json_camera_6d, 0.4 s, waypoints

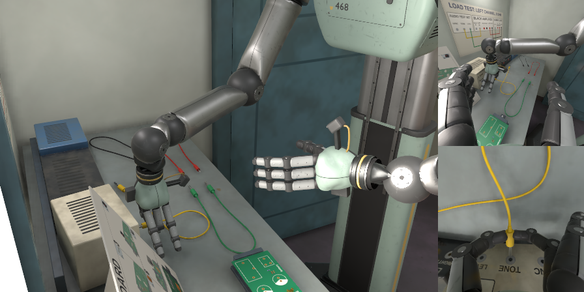R -165 194 1065, -7 84 54, 52 49 -70, 6, tips 0 -14 127, 23 99 132, 0 9 129, -23 107 125. L 126 24 855, -77 -13 63, 63 -35 69, 126, tips 0 76 145, 23 -74 147, 0 -74 147, -23 -74 147. Base. Camera 691, 0 -89 -45
{"right": {"position": [-0.165, 0.194, 1.065], "rotation": [0.848, -0.231, 0.477, 0.525, 0.488, -0.697], "gripper": 0.006, "thumb": [0.000, -0.014, 0.127], "index": [0.023, 0.099, 0.132], "middle": [0.000, 0.009, 0.129], "ring": [-0.023, 0.107, 0.125]}, "left": {"position": [0.126, 0.024, 0.855], "rotation": [-0.129, -0.929, -0.348, 0.630, -0.348, 0.694], "gripper": 0.126, "thumb": [0.000, 0.076, 0.145], "index": [0.023, -0.074, 0.147], "middle": [0.000, -0.074, 0.147], "ring": [-0.023, -0.074, 0.147]}, "base": [0.000, 0.000, 0.000]}

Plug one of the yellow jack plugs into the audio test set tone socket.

{"right": {"position": [-0.174, 0.195, 1.059], "rotation": [0.848, -0.225, 0.479, 0.527, 0.449, -0.722], "gripper": 0.000, "thumb": [0.000, 0.001, 0.118], "index": [0.023, 0.099, 0.132], "middle": [0.000, -0.014, 0.113], "ring": [-0.023, 0.107, 0.123]}, "left": {"position": [0.125, 0.023, 0.856], "rotation": [-0.130, -0.929, -0.347, 0.630, -0.348, 0.695], "gripper": 0.126, "thumb": [0.000, 0.076, 0.145], "index": [0.023, -0.074, 0.147], "middle": [0.000, -0.074, 0.147], "ring": [-0.023, -0.074, 0.147]}, "base": [0.000, 0.001, 0.000]}
